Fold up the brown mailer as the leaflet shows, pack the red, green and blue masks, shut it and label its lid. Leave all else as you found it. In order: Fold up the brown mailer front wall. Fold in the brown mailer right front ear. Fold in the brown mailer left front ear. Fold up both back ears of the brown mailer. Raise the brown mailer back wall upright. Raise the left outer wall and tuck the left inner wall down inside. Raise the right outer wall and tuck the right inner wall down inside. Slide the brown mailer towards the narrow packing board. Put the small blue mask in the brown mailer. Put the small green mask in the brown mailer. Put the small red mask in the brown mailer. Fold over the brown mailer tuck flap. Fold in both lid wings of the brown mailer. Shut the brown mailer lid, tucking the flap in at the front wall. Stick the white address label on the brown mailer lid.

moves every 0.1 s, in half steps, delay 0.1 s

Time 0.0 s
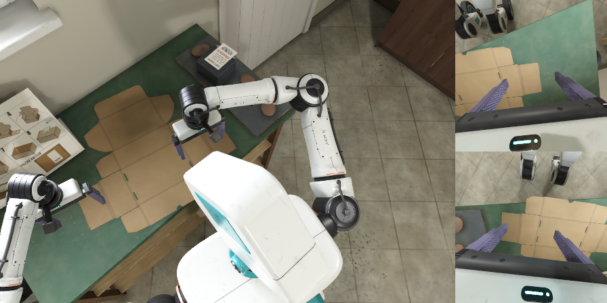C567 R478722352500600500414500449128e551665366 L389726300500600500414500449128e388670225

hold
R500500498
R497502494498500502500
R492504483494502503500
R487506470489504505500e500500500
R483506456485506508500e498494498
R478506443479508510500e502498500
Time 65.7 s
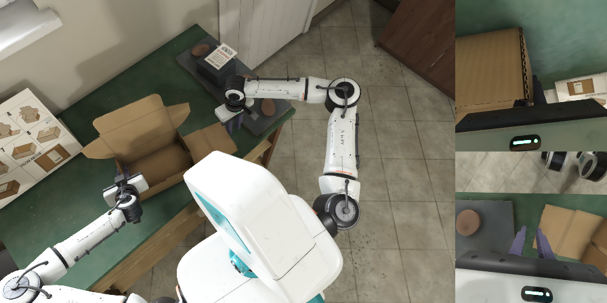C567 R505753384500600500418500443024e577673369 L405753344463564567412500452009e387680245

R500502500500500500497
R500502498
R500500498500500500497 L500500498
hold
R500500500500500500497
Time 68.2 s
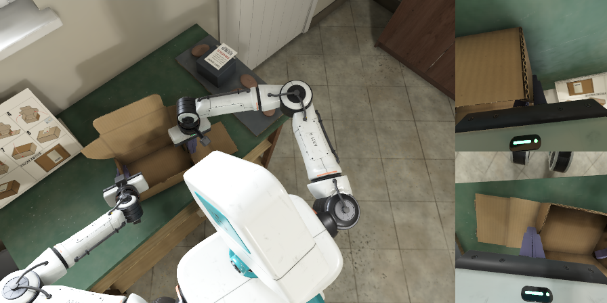C567 R466751360494600496414493450000e544673366 L406753344463564567412500452009e387680245

R530502519502498500500
R574504546502494498500e567490515
R595504556502492496500
R593504554502492496500
R593504554503494494500
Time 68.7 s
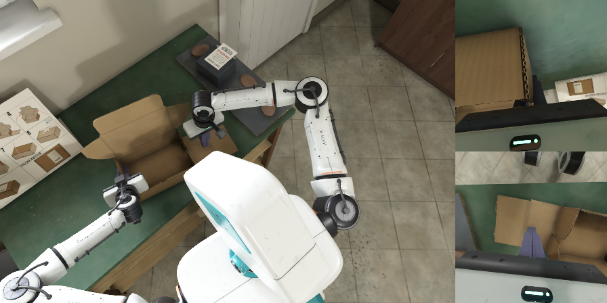C567 R483752371496600498416496445000e560672369 L406753344463564567412500452009e387680245

R593504554503494494500
R593504554502494496500e577500498
R583504549502494496500e565498495
R549502529500496496500
hold
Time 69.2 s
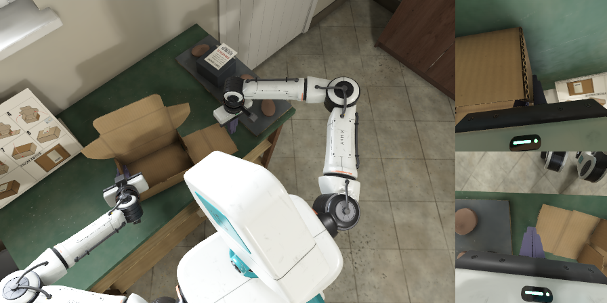C567 R505753384499600500419499441000e578673368 L406753344463564567412500452009e387680245

hold
hold
hold
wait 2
R500498500
hold
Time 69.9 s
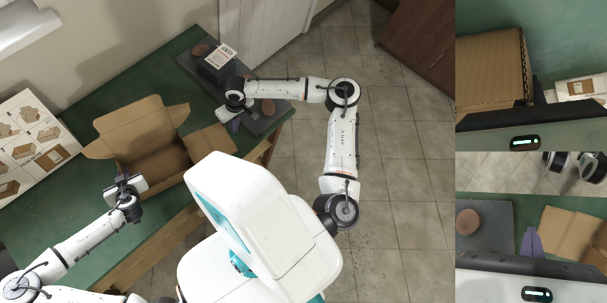C567 R505753384500600500419500441000e577673368 L406753344463564567412500452009e387680245

hold
R500504500
R500516500
R500530500
R500534498
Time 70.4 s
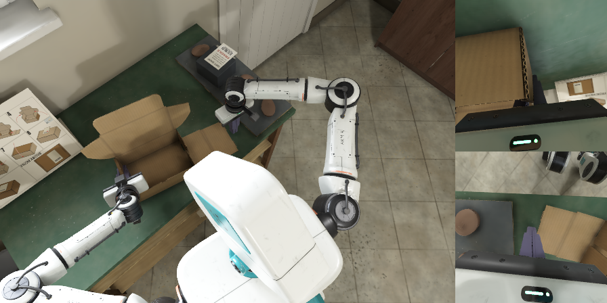C567 R505757384500600499419500441000e577674369 L406753344463564567412500452009e387680245

R498528498
R492514495
R489510493
R483508490
R479508488
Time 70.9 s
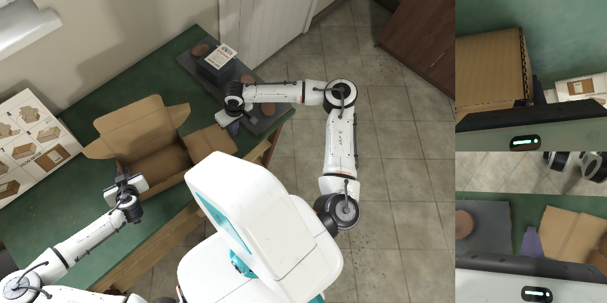C567 R504759383501600500419501441000e575675369 L406753344463564567412500452009e387680245

hold
hold
hold
R492504495511500511500
R494502497524500521500
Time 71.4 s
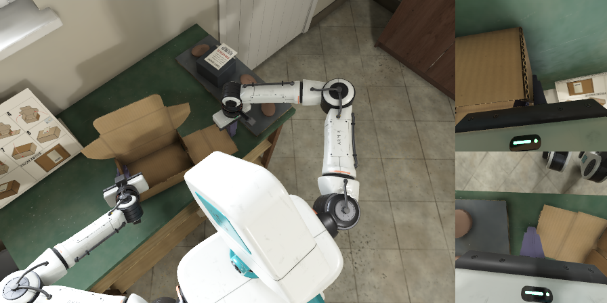C567 R503759382499600504419501441000e576675369 L406753344463564567412500452009e387680245

R496500498530502523500
R494500497528506523500e543494490
R494500497522514522500
R494496495516520522500
R494486495505518525500
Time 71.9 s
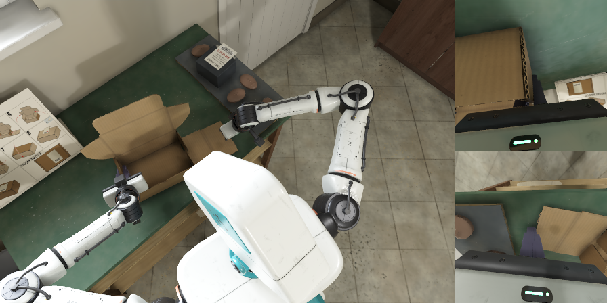C567 R502758382481594529414498450000e588674367 L405753344463564567412500452009e387680244

R492472495497512530500
R489460493490508533500
R483454490486502535500
R479450488482500534500
R475450485482500534500 L504500502500500500500
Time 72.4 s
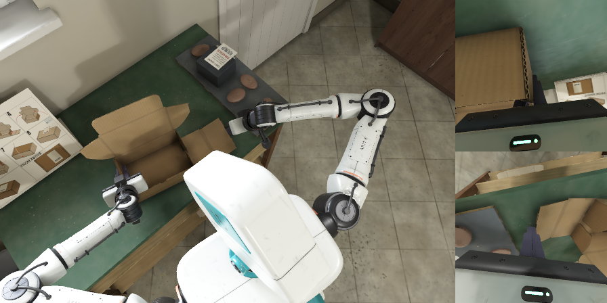C567 R500748380457587523415469457000e603678361 L405753344463564567412500452009e387680244

R470450483485496531500
R462452480489494525500
R456458475494494517500e496490502
R456466475499494510540
R472480483500496504540
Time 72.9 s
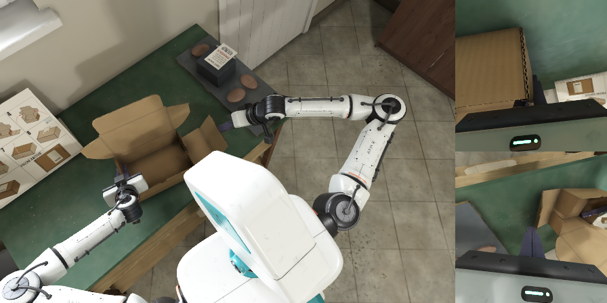C567 R490736375440579514425450457000e605677359 L405753344463564567412500452009e387680245

R489494493500498502540
R498500500500500500540
R500500500500500500540
R500500500500500500540
R500500500500500500540
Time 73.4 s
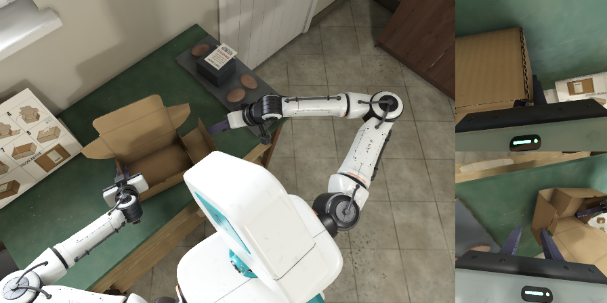C567 R489735374440578514425450457071e605676360 L405753344463564568412500452009e387680245

R500500500500500500524
hold
hold
R496502500498500504500
R478510496490500517500
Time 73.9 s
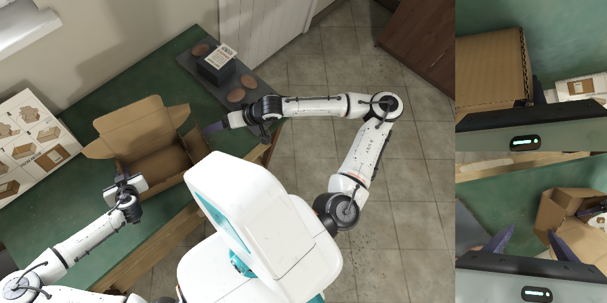C567 R489735374439578514426449457095e605677360 L405753344463564568412500452009e387680245

R462518494483500530500
R454520493480500536500
R452520493478500536486
R451520491478500536500
R448518493482500534470
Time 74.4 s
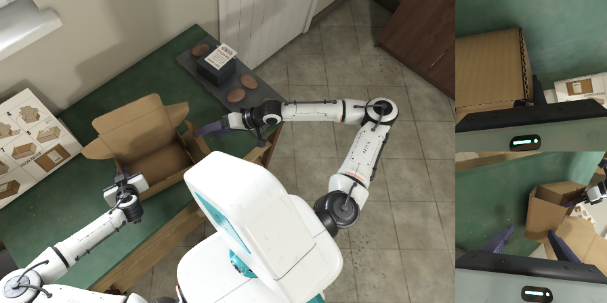C567 R477740372417556500447421469082e605687360 L405753344462564567413500451009e387680245

R446510494e462512520
R446500494500502502497
R439498484505500492500
R438508479507500487495
R438514475510502481500
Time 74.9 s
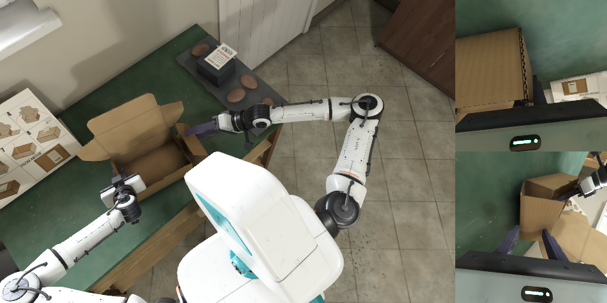C567 R465738372416554503448421469057e594683365 L402752342459564565415498448010e387680244

R438522475514504477497
R440530480517504474500e401486524
R449542489519504470500e396480517
R462554500523506468500e396482509
R477562512525508468500
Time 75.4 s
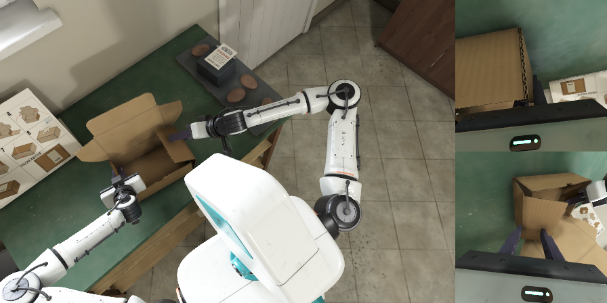C567 R455735365433572518429445457054e572673369 L403753342460564566414499449010e387680245

R484556516529508471495
R495518506535508475493
R496522504537506478500
R497530506537506478500e416486481 L506500503
R499536506536506482500e420496480
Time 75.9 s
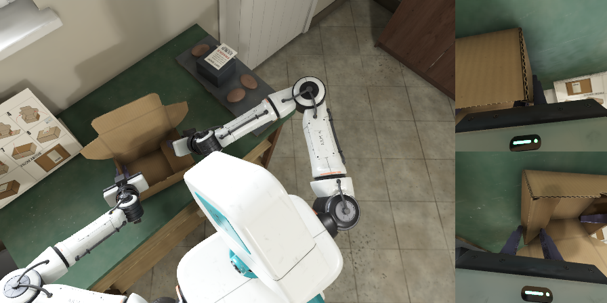C567 R453746368454576545416479450047e548670366 L405753344462564567413500451009e387680245

R501536506536504484500e426506478
R505542509526502485500e442514482
R507540513515502488490 L502500500500502500513
R511522513507502493500
R513506509502500496481
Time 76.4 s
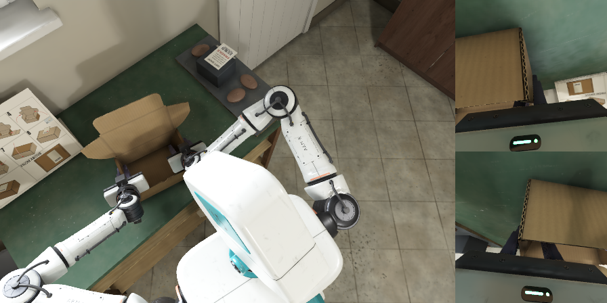C567 R453755369464571561413500450046e535673362 L406753344463564567412500452009e387680245

R515500510
R513500509500500500490
R508500505500500500490
R504500502500500498490
R502500502502500498490
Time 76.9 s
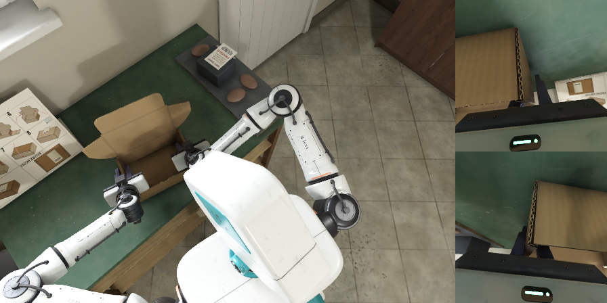C567 R456755371464571561413499450016e538672364 L406753344463564567412500452022e387680245

R498500500502500498492
R498500500500500498493
R498500500500500500495
hold
hold
